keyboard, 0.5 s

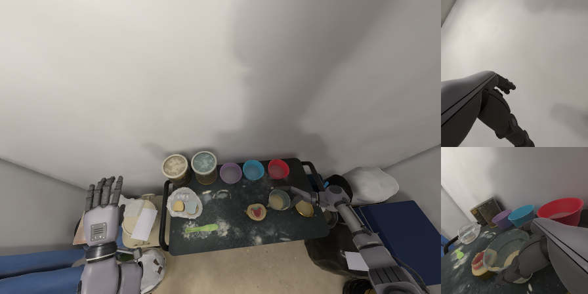R 311 790 165, -79 47 -38, -43 0 90, 88, tips 20 5 127, 27 111 121, 5 104 126, -15 95 122, -38 93 107. L -329 487 123, -30 49 82, -11 84 -54, 96, tips 15 12 123, 26 -105 124, 5 -106 125, -16 -106 122, -40 -102 103. Base. Head -10 58. Camera 852, 0 85 53, 100 0 0

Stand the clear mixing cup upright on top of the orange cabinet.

R> r54 w5 e1 x15
